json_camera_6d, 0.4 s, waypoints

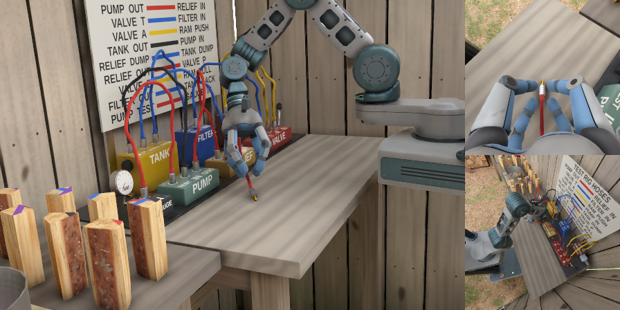R 43 33 1309, 16 94 -29, -78 30 55, 33, tips 0 -26 157, 26 0 157, 0 26 157, -27 0 157. Base. Camera 445, -7 -96 -26
{"arm": {"position": [0.043, 0.033, 1.309], "rotation": [-0.605, -0.135, -0.784, -0.779, 0.303, 0.549], "gripper": 0.033, "thumb": [0.000, -0.026, 0.157], "index": [0.026, 0.000, 0.157], "middle": [0.000, 0.026, 0.157], "ring": [-0.027, 0.000, 0.157]}, "base": [0.000, 0.000, 0.000]}

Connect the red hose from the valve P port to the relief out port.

{"arm": {"position": [0.048, 0.074, 1.321], "rotation": [-0.615, -0.131, -0.778, -0.774, 0.288, 0.564], "gripper": 0.034, "thumb": [0.000, -0.026, 0.157], "index": [0.026, 0.000, 0.157], "middle": [0.000, 0.027, 0.157], "ring": [-0.026, 0.000, 0.157]}, "base": [0.000, 0.000, 0.000]}
